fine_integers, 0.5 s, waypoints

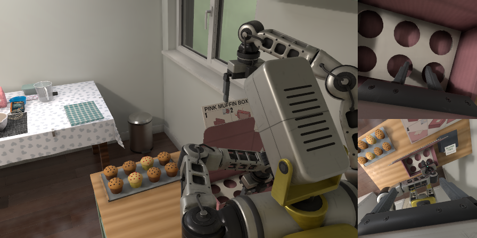R 440 -36 1327, 0 0 -100, 0 -100 0, 110. L 425 -105 901, 30 6 -95, 20 -98 0, 42. Base. Camera -343 373 1711, 85 -21 -48, -23 -97 0
43993,-3598,132691,31416,1,16,11000,42508,-10454,90083,-30590,-3026,-4817,4205,0,0,0

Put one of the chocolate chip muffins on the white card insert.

43991,-3595,132689,31414,5,16,11000,42193,-10510,94052,-30596,-3026,-4809,4204,-10,3,3
